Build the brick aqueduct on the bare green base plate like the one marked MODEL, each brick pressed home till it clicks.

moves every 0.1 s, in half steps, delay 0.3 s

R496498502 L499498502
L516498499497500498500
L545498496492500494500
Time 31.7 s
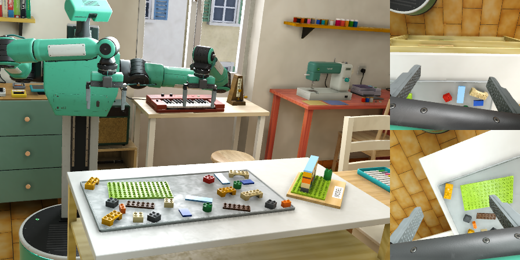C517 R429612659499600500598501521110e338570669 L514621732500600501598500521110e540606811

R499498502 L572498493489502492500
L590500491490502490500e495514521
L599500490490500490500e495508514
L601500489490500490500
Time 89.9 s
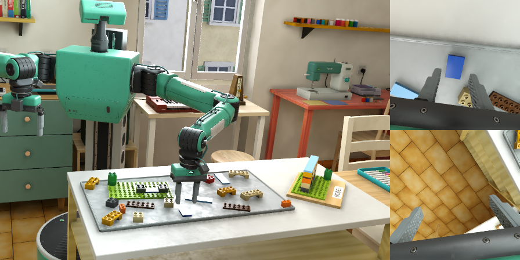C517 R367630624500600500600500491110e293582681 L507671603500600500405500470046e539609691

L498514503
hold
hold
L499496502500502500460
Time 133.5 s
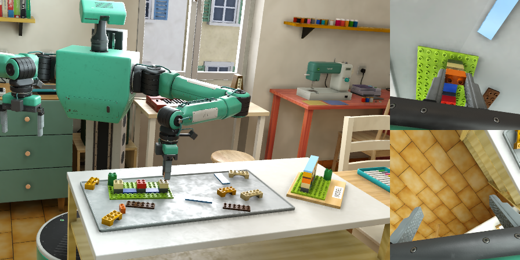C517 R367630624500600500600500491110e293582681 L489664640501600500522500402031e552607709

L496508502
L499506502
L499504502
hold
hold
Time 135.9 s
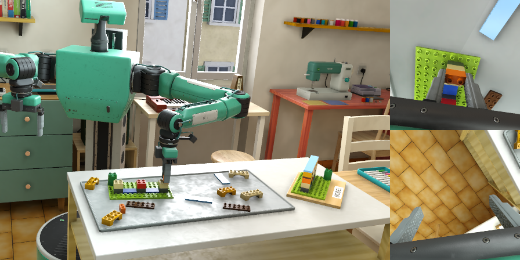C517 R367630624500600500600500491110e293582681 L488667640500600500522500402038e552608709

L498492503500500500500
L499476502
L504458501
L534450505500496500500
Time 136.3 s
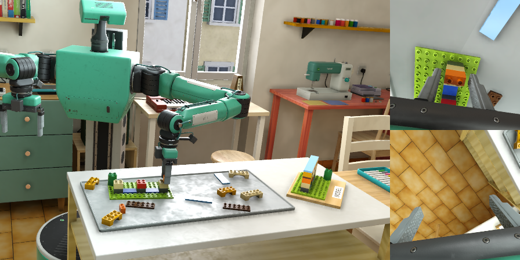C517 R367630624500600500600500491110e293582681 L488667640500600500522500402046e552608709

L569458510500492500500
L593476511500490500500
L602492509500490500500
L602502509501490498500
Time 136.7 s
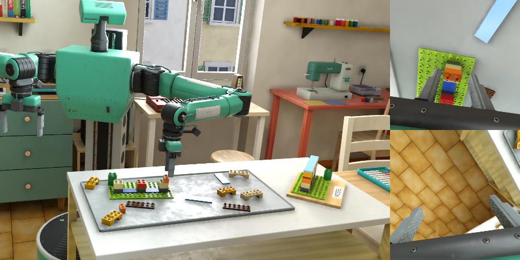C517 R367630624500600500600500491110e293582681 L496659640500600500525500403046e554605714

L602506509501488498500
L599508510498490499500
L599510510498490499500
L601512511498490499500
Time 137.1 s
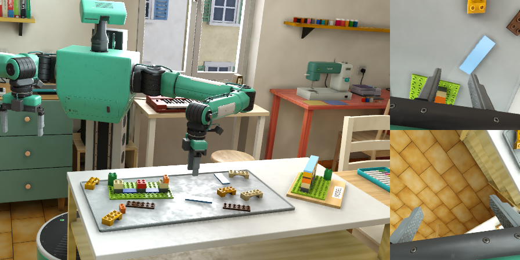C517 R367630624500600500600500491110e293582681 L517659642500600501532501405046e559604725

L601516511501490498500
L599516510501490498500
L599518510498488499500
L599520510498488499500
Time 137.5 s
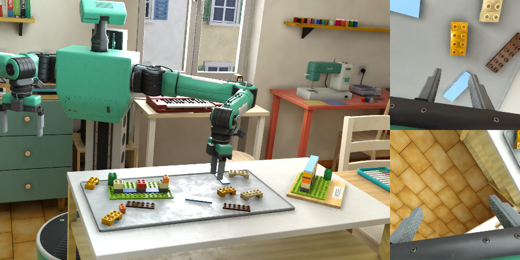C517 R367630624500600500600500491110e293582681 L539662643500600500539500408046e561603734

L596520510498490499500
L577522509501490498500
L559520508501490498500
L532512503
